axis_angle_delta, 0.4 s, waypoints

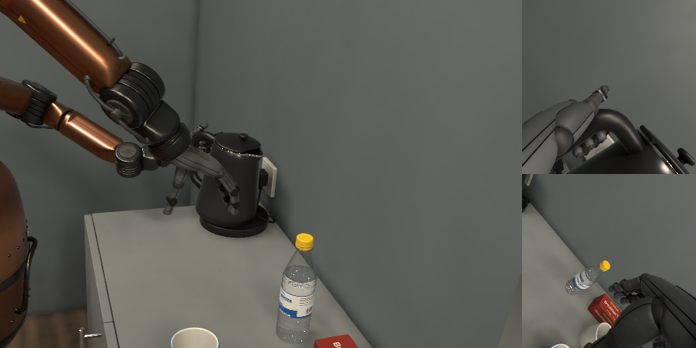R 466 -358 305, 1 0 -100, 100 0 1, 81, tips 13 -11 103, 18 89 104, 3 90 106, -11 90 102. L 649 191 191, 78 -61 16, -62 -79 0, 0, tips 52 -82 67, 18 -35 70, 4 -37 65, -10 -38 61. Camera 237 -1158 725, 35 85 -39, 94 -34 9

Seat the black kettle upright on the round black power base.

right position: -0.1 -0.1 0.1; rotation: 0.37 -0.90 -0.22 0.1; thumb: -0.1 -0.1 0.0; index: 0.0 0.0 0.0; middle: 0.0 0.0 0.0; ring: -0.1 0.0 -0.1
left position: 1.3 -0.6 0.2; rotation: -0.63 -0.77 0.01 2.1; thumb: 0.0 0.0 0.0; index: 0.1 0.0 -0.6; middle: 0.0 -0.1 -0.2; ring: 0.0 0.0 -0.2
